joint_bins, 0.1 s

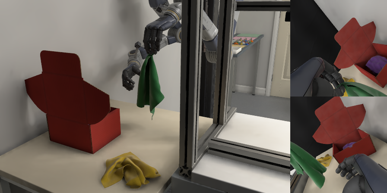R joints 28 -31 -2 100 84 -49 -27, 374 -124 160, 39 84 -37, 91 -42 -1, 50, tips 15 14 124, 21 79 126, 4 79 126, -13 79 122, -28 81 110. L joints -13 26 -11 110 0 -85 6, 510 25 339, 22 -8 -97, -92 33 -24, 0, tips 16 -41 123, 21 -56 125, 4 -56 125, -13 -52 122, -27 -54 110. Torso joints 742. Base. Camera 1452 559 549, -81 -49 -34, -51 86 -3

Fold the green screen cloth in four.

128 128 128 128 128 128 128 133 128 128 128 128 128 128 128 128 128 128 128 128 128 128 128 128 128 128 128 128 128 128 0 128 128 128 128 128 128 128 128 128 128 128 128 128 128 128 128 128 128 128
